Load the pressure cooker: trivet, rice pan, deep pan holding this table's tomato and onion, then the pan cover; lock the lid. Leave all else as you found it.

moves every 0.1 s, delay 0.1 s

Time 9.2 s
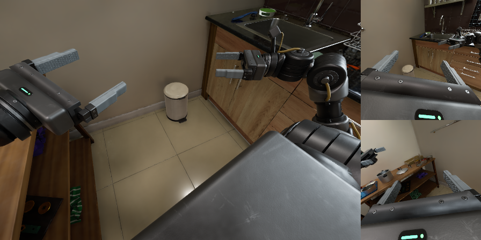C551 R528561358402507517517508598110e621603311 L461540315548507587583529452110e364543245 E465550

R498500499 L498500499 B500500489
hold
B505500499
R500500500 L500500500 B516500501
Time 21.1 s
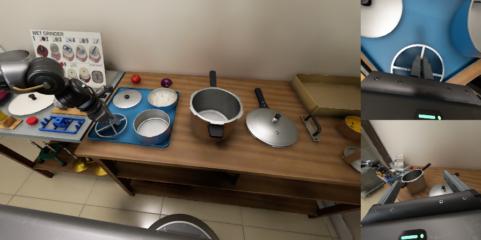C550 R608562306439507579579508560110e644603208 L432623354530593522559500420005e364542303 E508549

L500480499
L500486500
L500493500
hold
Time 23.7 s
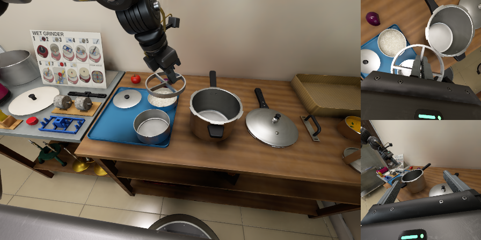C550 R608562306439507579579508560110e644603208 L501574356529593523561501421005e425506325 E508549

L555514502e554505506
L552519502500499500500e552509505
L550524502e551514504
L545532502
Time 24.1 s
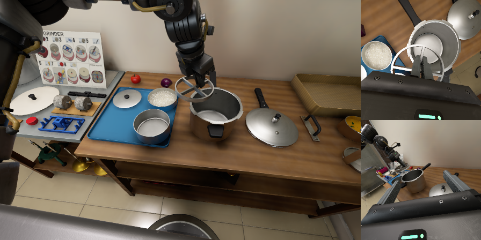C550 R608562306439507579579508560110e644603208 L524581357528593523562501421005e448510328 E508549

L538538502
L528545502
L518549502
L508551502
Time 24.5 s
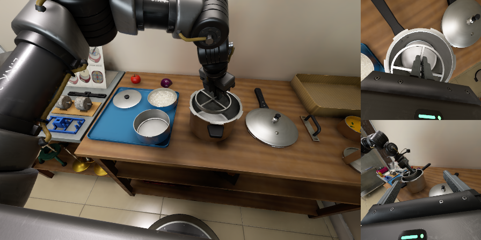C550 R608562306439507579579508560110e644603208 L540601358528593523562501421005e461522330 E508549

L502552501
L499549500
L499544500
L499534500
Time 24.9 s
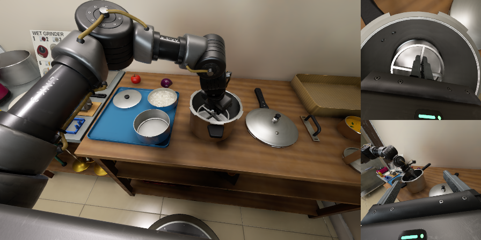C550 R608562306439507579579508560110e644603208 L541619358528593523562501421005e464536333 E508549

L499523500
L499513500
L500506500
hold
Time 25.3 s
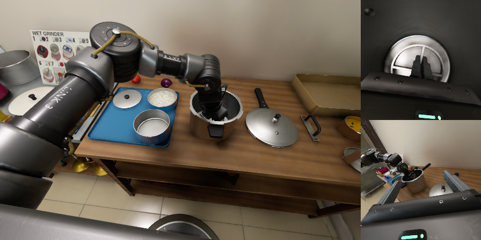C550 R608562306439507579579508560110e644603208 L540628358529593523562501421005e464541334 E508549

hold
R500500500 L499501500
hold
L499502500501499500517
hold
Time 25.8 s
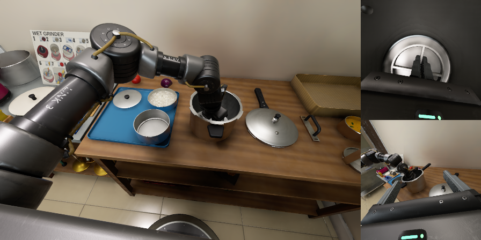C550 R608562306439507579579508560110e644603208 L540629358529593524562501422016e464541334 E508549

L500501500
hold
L500499500
L500493500
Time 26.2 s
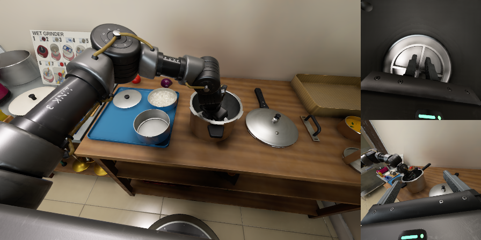C550 R608562306439507579579508560110e644603208 L540629358529593524562501422022e464541334 E508549

L500484500e500486498
L500470500e500475496
L500458499e497470495
L499450499499500501500
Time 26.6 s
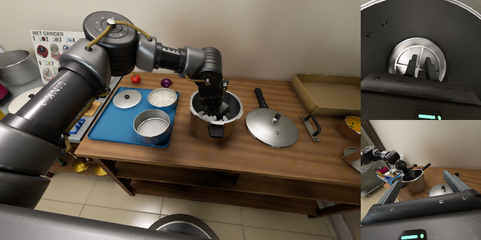C550 R608562306439507579579508560110e644603208 L541617358529593525562501422022e463532332 E508549

L496449501498498501500
L490450505497495502500
L481453508496493502500
L469462513496492503500
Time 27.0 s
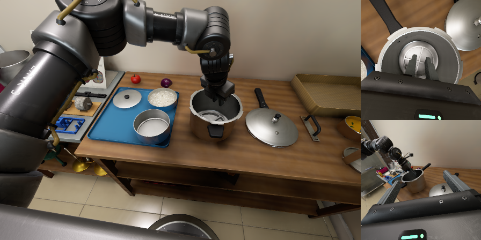C550 R608562306439507579579508560110e644603208 L536596360525594523567500426022e460519329 E508549

L458472519495490503500
L452484523494490504500
L448493525494490504500
L447501524495490504500
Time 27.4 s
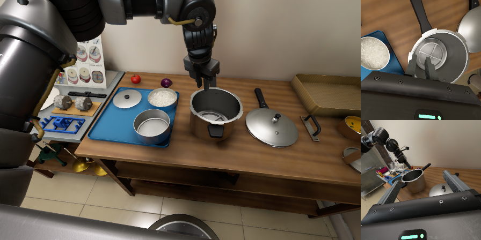C550 R608562306439507579579508560110e644603208 L517588369518597518577498436022e450514329 E508549

L447505524495489504500
L448510524495490504500e480503503
L448512524495490503500e483499501
L449515523495490503500e486502502
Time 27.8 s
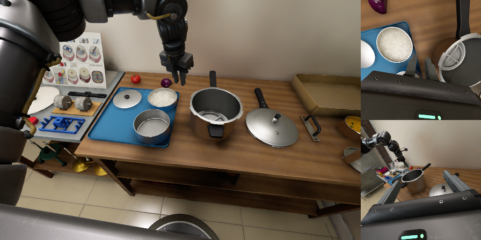C550 R608562306439507579579508560110e644603208 L492592380510599512587498450022e440515330 E508549

L449517523495489504500e489508504
L450521522495490504500
L452524522495490504500
L457527519495490503500
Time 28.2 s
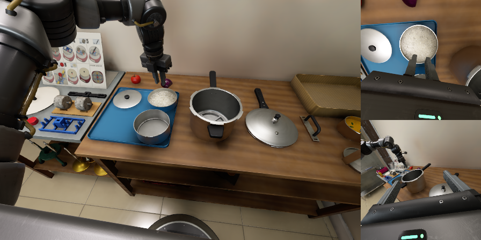C550 R608562306439507579579508560110e644603208 L474600388504600506593499462022e437520333 E508549

L462528517495491503500
L474524512497493503500
L485517507498496502500
L494508503499498501500
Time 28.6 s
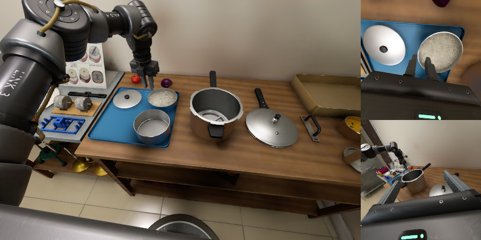C550 R608562306439507579579508560110e644603208 L462610393500600500596500472022e439529335 E508549

L498502501
hold
hold
L500501500
L500503500
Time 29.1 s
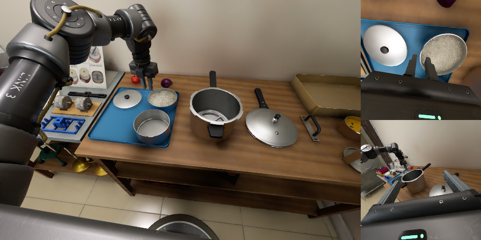C550 R608562306439507579579508560110e644603208 L461611394500600500596500473022e439530336 E508549

L500511500
L500520500
L500525500
L500524500
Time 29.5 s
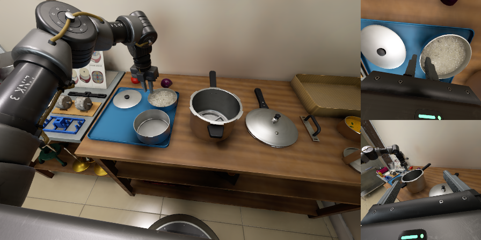C550 R608562306439507579579508560110e644603208 L462618394500600500596500473022e439534337 E508549

L500517500
L500509500500500500478
L500504500
L500502500
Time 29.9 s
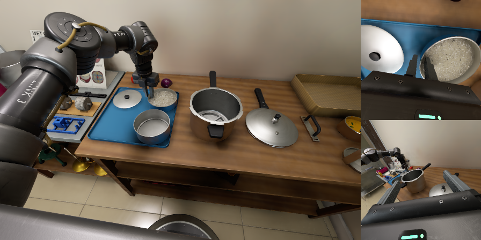C550 R608562306439507579579508560110e644603208 L461623394500600500596500473005e439538337 E508549

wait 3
L500500500
L500496500
L500491500
L500481500
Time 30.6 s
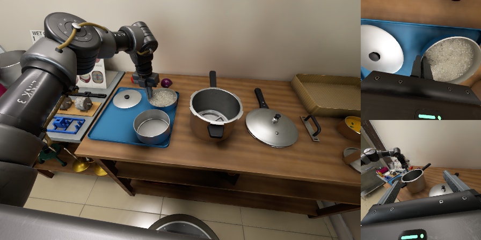C550 R608562306439507579579508560110e644603208 L461623393499600500596501473004e439537337 E508549

L501474500
L501475499
L501482499
L500490499
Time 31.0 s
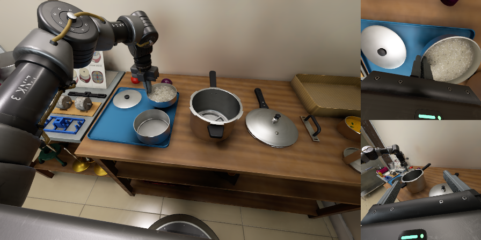C550 R608562306439507579579508560110e644603208 L461614394499600500596502473004e440532336 E508549

hold
L500497500500500498500
hold
L501497499
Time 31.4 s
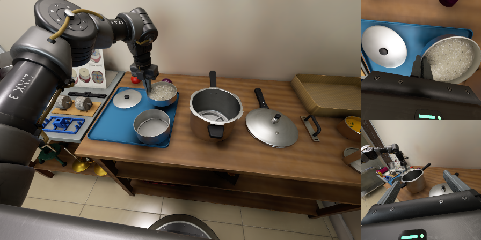C550 R608562306439507579579508560110e644603208 L461614394499600501596501473004e439531336 E508549

L501493498499500498500
L502486498
L506475496500499498500
L510466493
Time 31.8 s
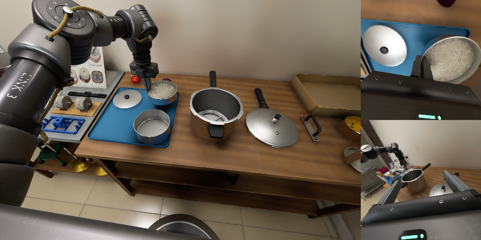C550 R608562306439507579579508560110e644603208 L463607393499600501596501473004e440528335 E508549

L516457488500499498500
L523453484499499498500e512466488
L529453480e516464486
L533456477500498499500e517464484
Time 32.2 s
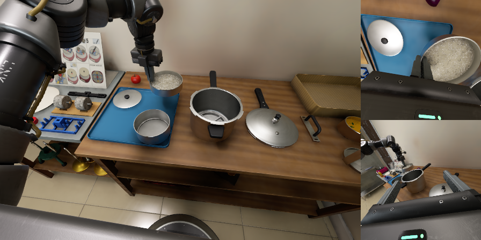C550 R608562306439507579579508560110e644603208 L471591387500600500597500474004e444515330 E508549

L537463474e516469484
L540468472499499498500e518473484
L543474471499499498500e520478485
L545480470e521482487
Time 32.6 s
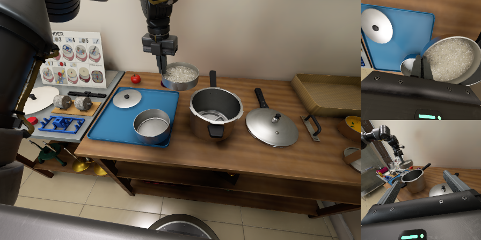C550 R608562306439507579579508560110e644603208 L488578376499600500597501476004e452503323 E508549

L546488469499499498500e520487488
L546495469499499498500e520493491
L543507470500499498500e519501496
L539519473500499498500e517509502
